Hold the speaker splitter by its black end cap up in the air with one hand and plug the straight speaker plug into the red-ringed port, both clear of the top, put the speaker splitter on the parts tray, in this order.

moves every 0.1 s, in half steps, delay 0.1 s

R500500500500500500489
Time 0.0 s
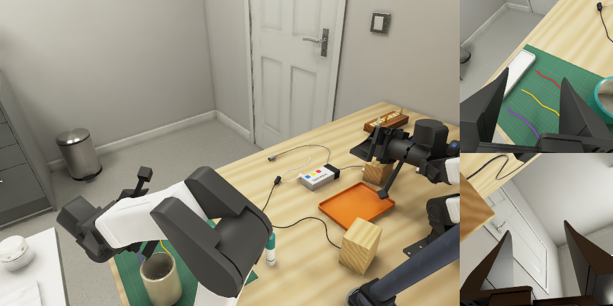C532 R590632447454514588415464461075 L449617388518545587581544461075

R497496505496500503500
R492490511491502506500
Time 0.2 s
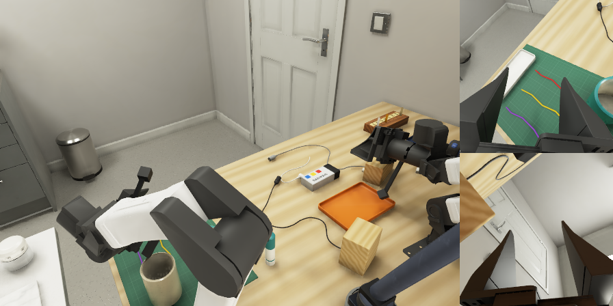C532 R590632447454514588415464461064 L449617388518545587581544460075

R484480525481502509500
R473470535474502512500
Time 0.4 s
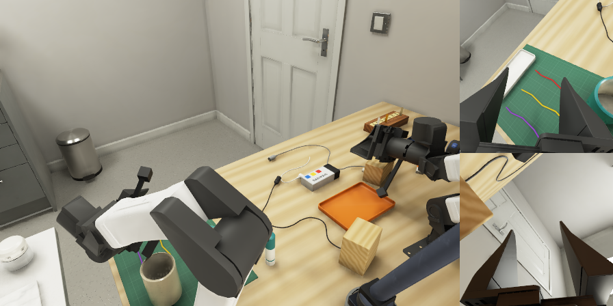C532 R589632448454516587415462462064 L449617388518545587581544460075

R466466542468504515500
R463468545464506516500
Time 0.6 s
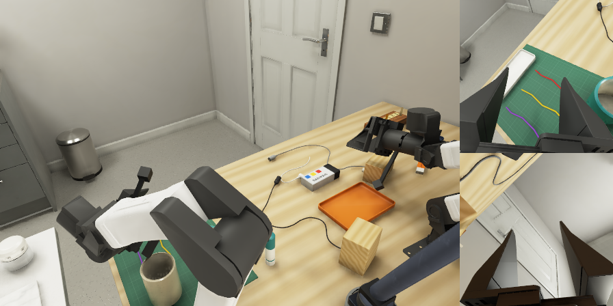C532 R586629452454523586417454468064 L449617388518545587581544460075

R459472547462508516500
R457476550462508514500
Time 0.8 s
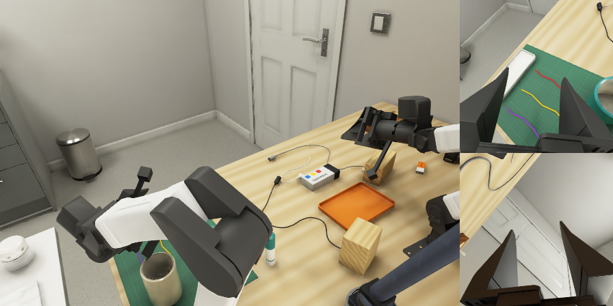C532 R583626456454530584419446475064 L449617388518545587581544460075

R453480550462510514500
R452484550461510512500
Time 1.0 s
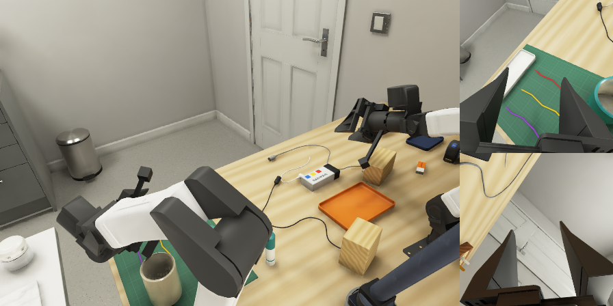C532 R580624460454536581421441482064 L449617388518545587581544460075

R449488549461512510500
R447494549461514510500
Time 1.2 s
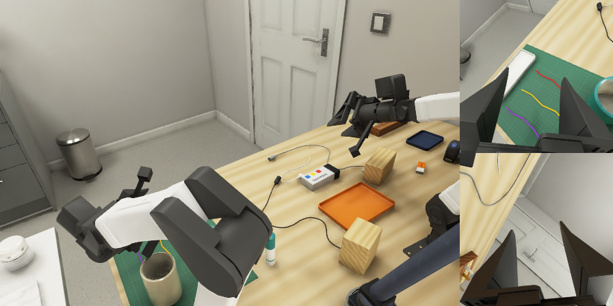C532 R574622465456546577424435494064 L449617388518545587581544460075

R443498548461514508500
R441504548463516508500
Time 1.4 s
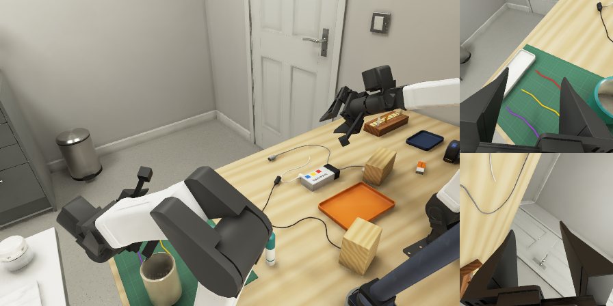C532 R569621470457554573426433506064 L449617388518545587581544460075

R438510545462516506500
R436518543462518504500
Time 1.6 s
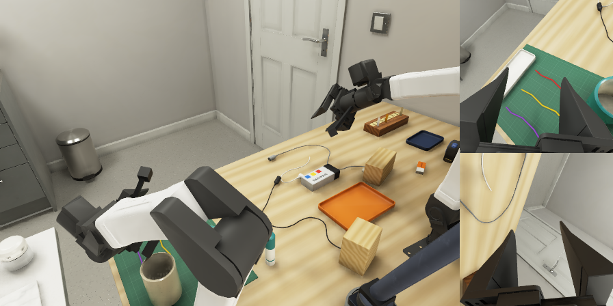C532 R564621475459561568428432518064 L449617388518545587581544460075

R436524541462518502500
R435530539464520500500
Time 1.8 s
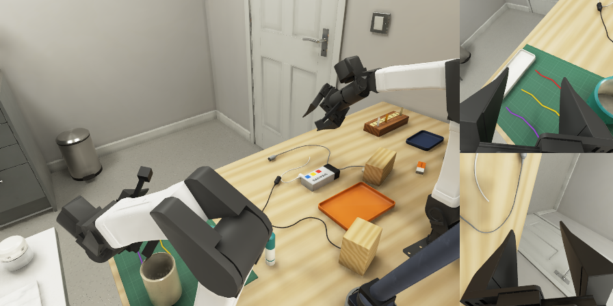C532 R557623479462568562431434530064 L449617388518545587581544460075

R436538533465522498500
R435544527465522498500
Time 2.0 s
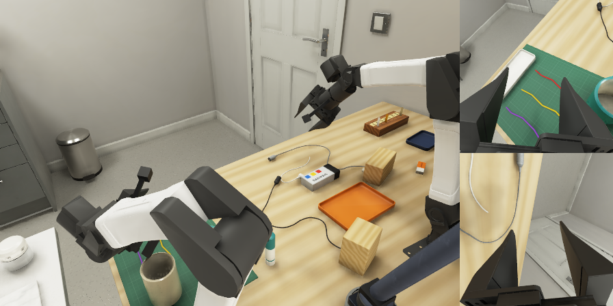C532 R552625482466575557433438542064 L449617388518545587581544461075

R436552521465524496500
R436560517466524493500
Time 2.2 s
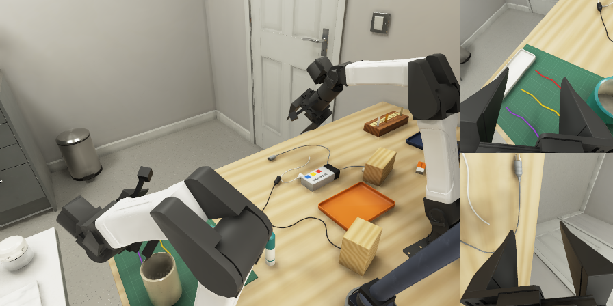C532 R546629485470581550436444553064 L449617388518545587581544460075

R441566510468524491500
R446568503472524488500
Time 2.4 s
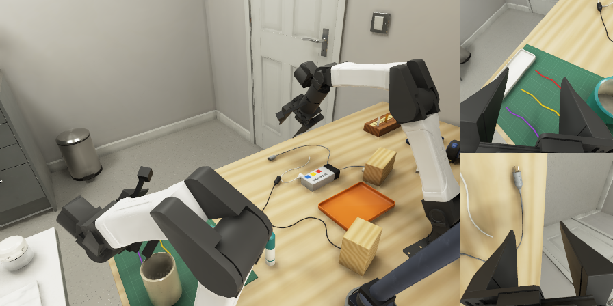C532 R541633486475585545439449561064 L449617388518545587581544461075

R455564495476524488500
R462560490480520489500
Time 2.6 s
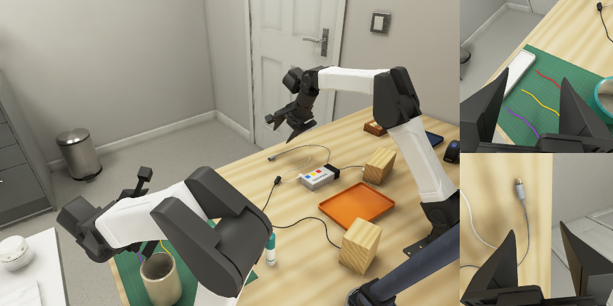C532 R535640487482591538444459572064 L449617388518545587581544461075

R472550488482516491500
R480540491487512492500
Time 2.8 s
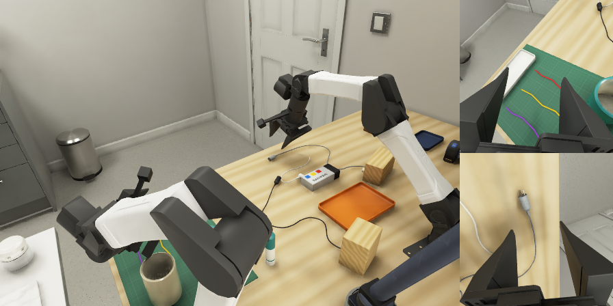C532 R532645486487594533447466578064 L449617388518545587581544460075

R489528494
hold
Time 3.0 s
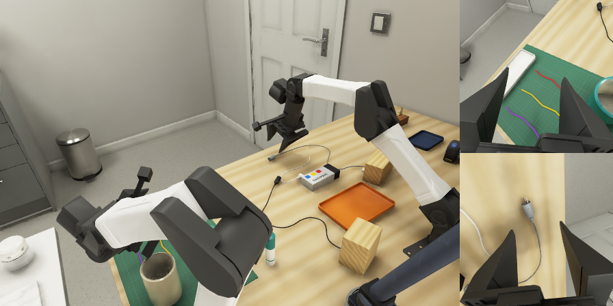C532 R530648485490595530449470581064 L449617388518545587581544461075

hold
R498510500498500498468
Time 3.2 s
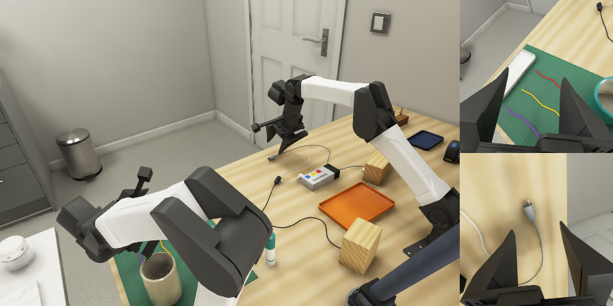C532 R530649485491595529449470581064 L449617388518545587581544460075

R494520503500494498500
R488532504500486498500
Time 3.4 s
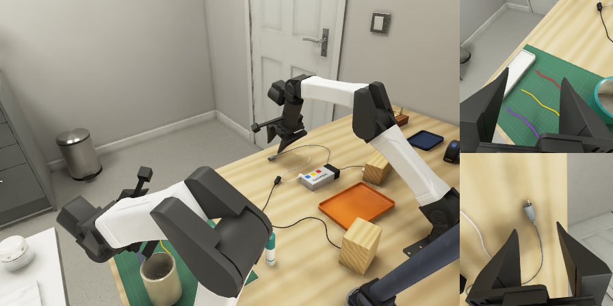C532 R530649485491595529449470581045 L449617388518545587581544460075

R491546506497486496500
R490556502495490497500
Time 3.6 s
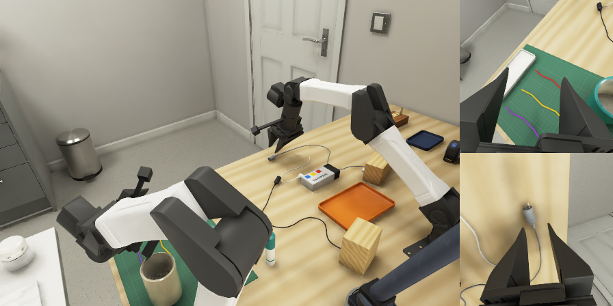C532 R529652486490595529445471579032 L449617388518545587581544460075

R494552499495496497500
R498540498
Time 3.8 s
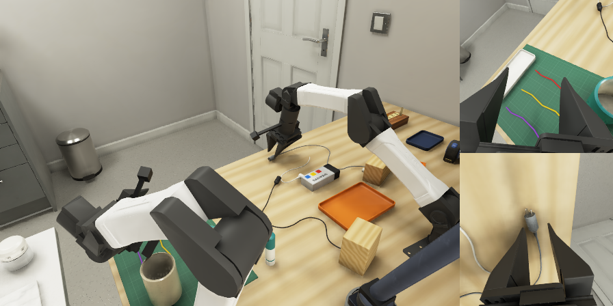C532 R528657486491596527443473578032 L449617388518545587581544461075

R502524502
R499516496498498498500
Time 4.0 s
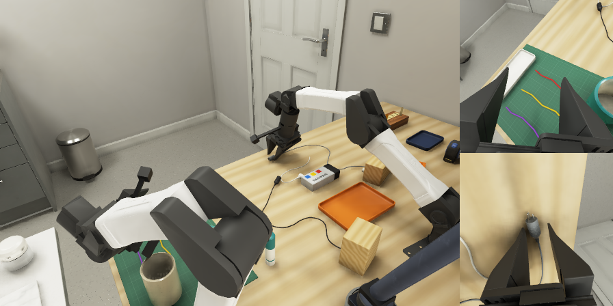C532 R529659486491596527443473578032 L449617388518545587581544461075

hold
hold
R502508498498500498468
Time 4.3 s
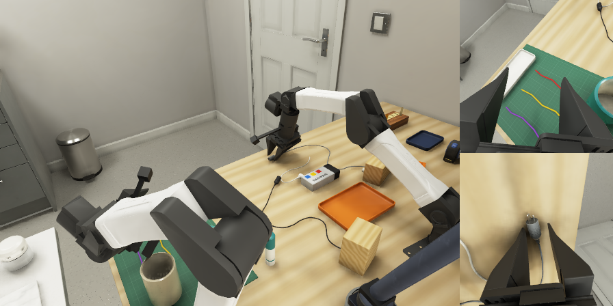C532 R528660486491596526443473578032 L449617388518545587581544461075

R503510495
hold
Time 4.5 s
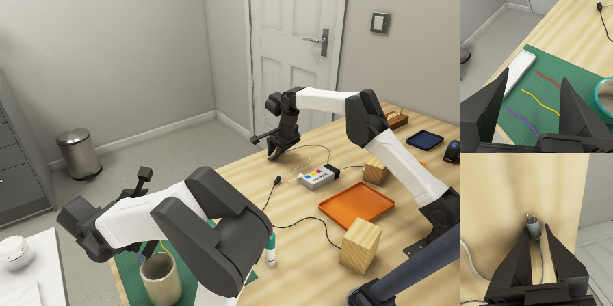C532 R528660486491596526443474578016 L449617388518545587581544460075

R501510494
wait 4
R504496487498492498500
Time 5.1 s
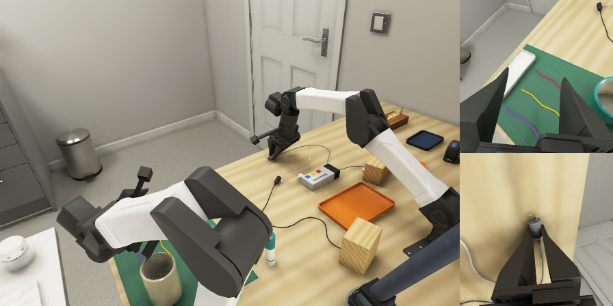C532 R528660486491596526443473578015 L449617388518545587581544460075

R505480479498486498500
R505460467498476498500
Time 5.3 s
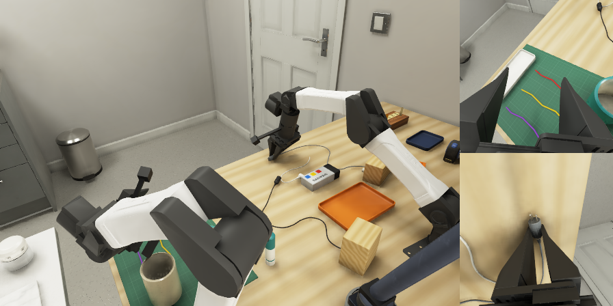C532 R528660485491596526442474577015 L449617388518545587581544460075

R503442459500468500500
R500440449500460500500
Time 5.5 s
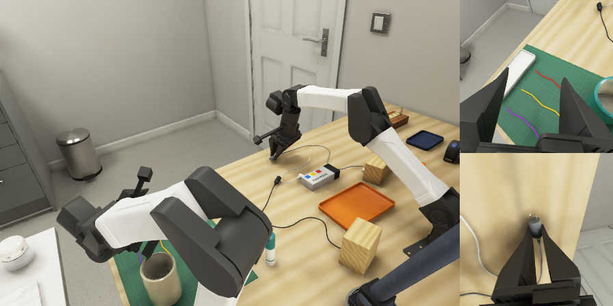C532 R529657482490597524434476572015 L449617388518545587581544460075

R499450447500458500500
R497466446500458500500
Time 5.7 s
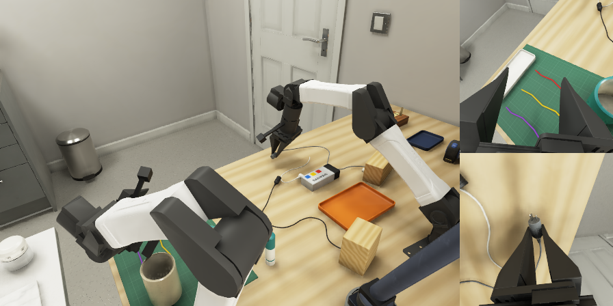C532 R529653478488597523428476565016 L449617388518545587581544460075

R499478443498458498500
R501488443498458498500
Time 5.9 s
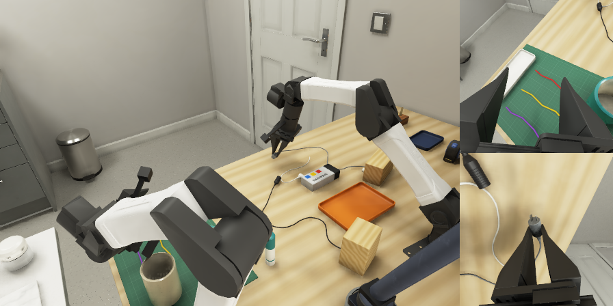C532 R529650474485597521420476555015 L449617388518545587581544460075

R501492445498458498500
R503494445498458498500
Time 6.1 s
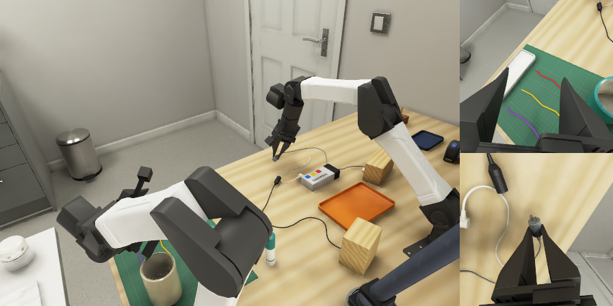C532 R529649467483597517411477541015 L449617388518545587581544460075

R501492445500458498500
R503492445500458500500
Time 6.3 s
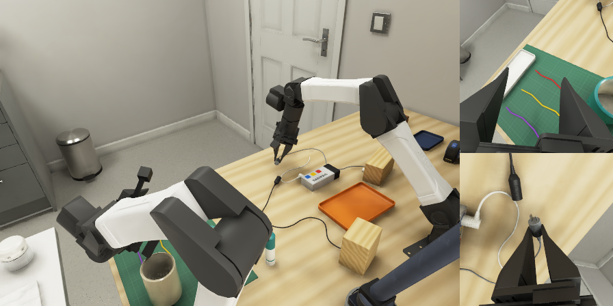C532 R530649462482597513407479528015 L449617388518545587581544461075

R503494445500458500500
R505494446498458502500
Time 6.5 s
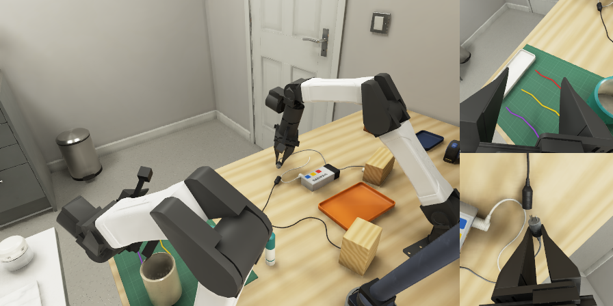C532 R530649457481598511403479516015 L449617388518545587581544460075

R506496448498458502500
R508496448498458502500
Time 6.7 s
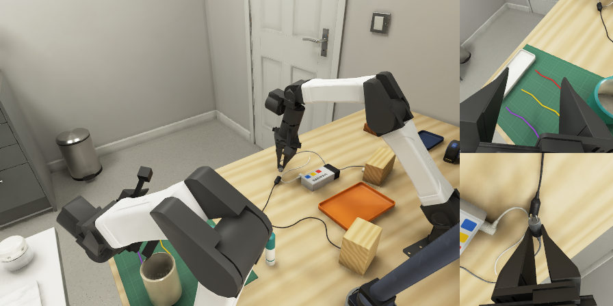C532 R531649452479598507402479503015 L449617388518545587581544460075

R510496448500458502500
R512496449501458504500
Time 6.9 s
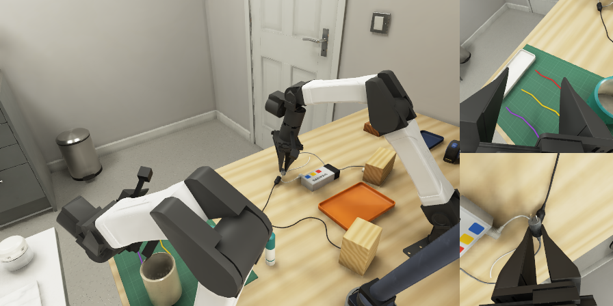C532 R532649447479598504403479489015 L449617388518545587581544460075

R512496451501458504500
R514498451501458504500
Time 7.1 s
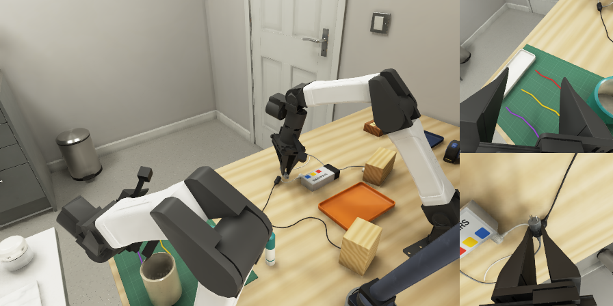C532 R533649443478597501405478476015 L449617388518545587581544461075

R514498451501458504500
R516502451499458504500
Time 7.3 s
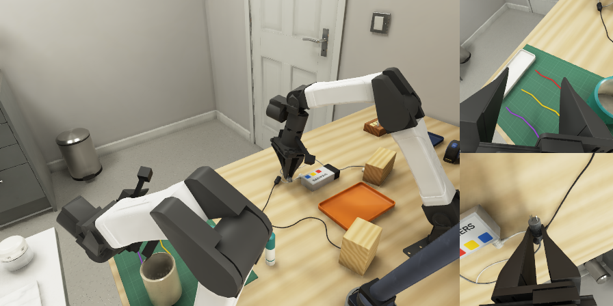C532 R535649438477597498409478464015 L449617388518545587581544460075

R515506453499458506500
R515512457499460506500
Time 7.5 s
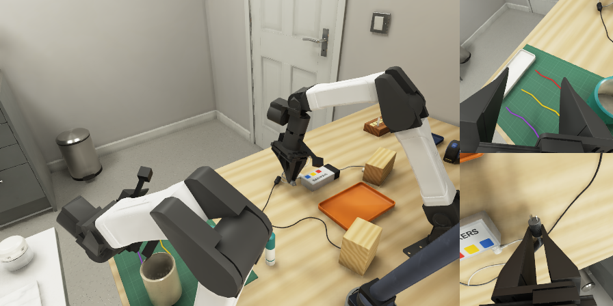C532 R536650434476597494415476452015 L449617388518545587581544461075

R514516459501462506500
R510522464501466504500
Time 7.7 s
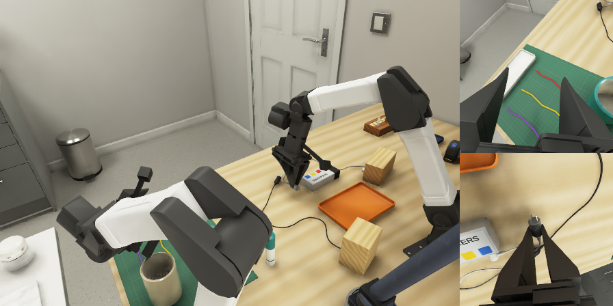C532 R538651430476597490422475442015 L449617388518545587581544461075

R509530466501470504500
R508538472501478504500
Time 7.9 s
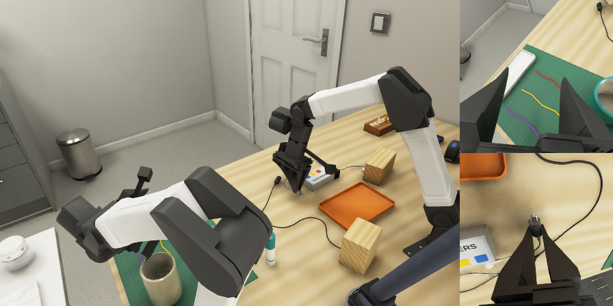C532 R539654427476596488429475434015 L449617388518545587581544460075

R507540479500484502500
R504536485500488502500
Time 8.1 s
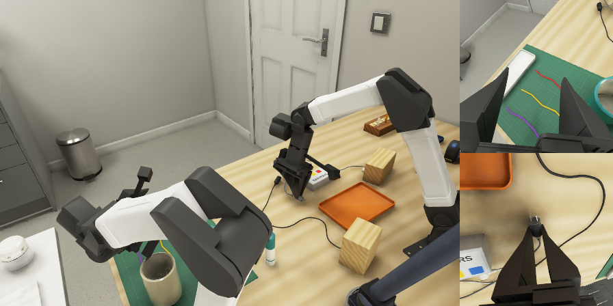C532 R540658424477596487434474429015 L449617388518545587581544461075

R500526490500490502500
R501520492
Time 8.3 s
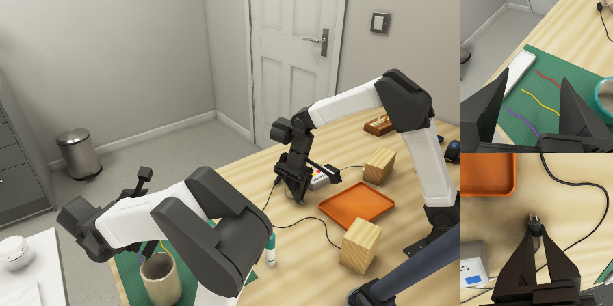C532 R540660424477596486436474428015 L449617388518545587581544461075

hold
hold
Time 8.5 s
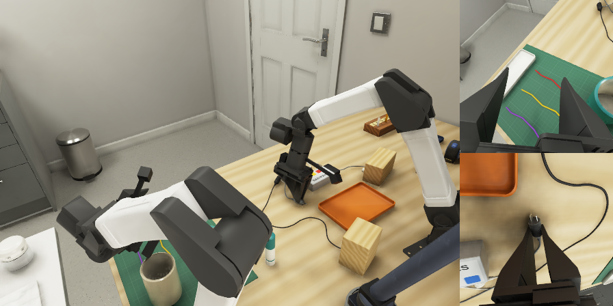C532 R540660424476596486437474427015 L449617388518545587581544461075

hold
R500500500500500500500
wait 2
